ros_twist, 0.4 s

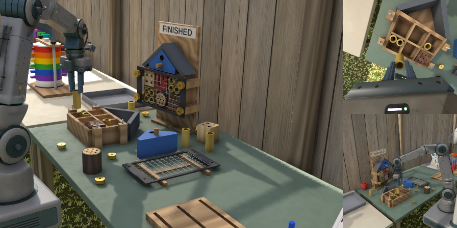R 407 263 182, 0 0 -100, 45 -89 0, 27. Base. Camera -269 -1219 597, 58 76 -30, 80 -60 3

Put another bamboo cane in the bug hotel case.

twist: {linear: {x: 0.023, y: 0.037, z: -0.057}, angular: {x: -0.01, y: -0.01, z: -0.04}}
gripper: {position: 0.023}
cmd_vel: {linear: {x: 0.000, y: 0.000}, angular: {z: 0.000}}
